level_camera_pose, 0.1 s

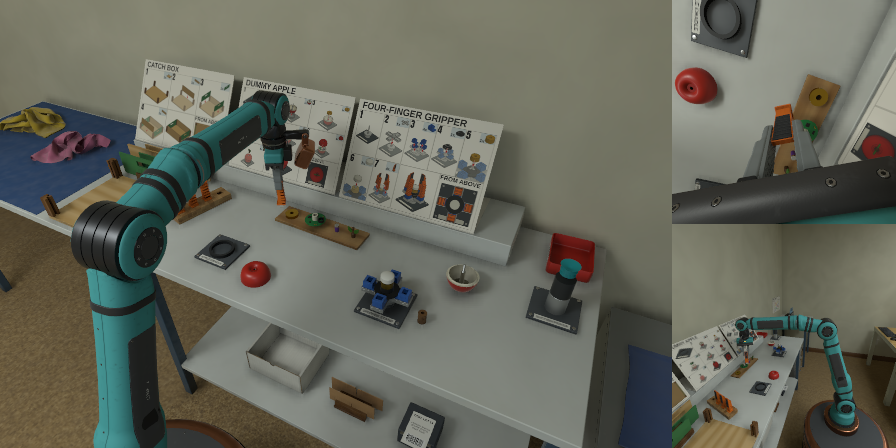R -184 706 1114, -1 100 0, -2 0 100, 21. Base. Camera 891, -2 61 79, 100 3 0
R454677529499600500498500600021 B500500500

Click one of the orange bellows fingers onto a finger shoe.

R469676516500600500478500597000
